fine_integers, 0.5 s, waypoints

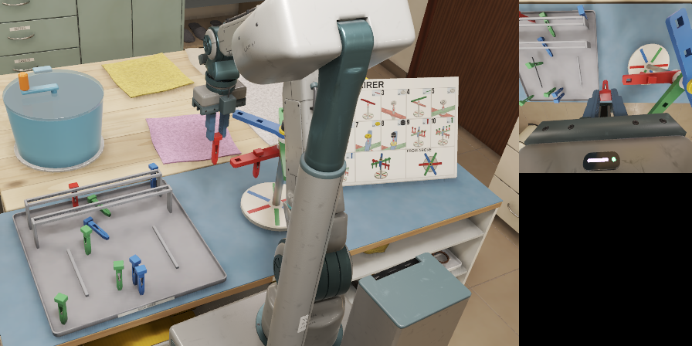R 520 -55 1114, 1 1 -100, 4 -100 -1, 21. Base. Camera -497 534 1901, 65 -46 -60, -51 -85 10
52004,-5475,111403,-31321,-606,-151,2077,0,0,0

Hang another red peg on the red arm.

51758,-11768,111781,-31333,-131,-144,0,0,-1,-6
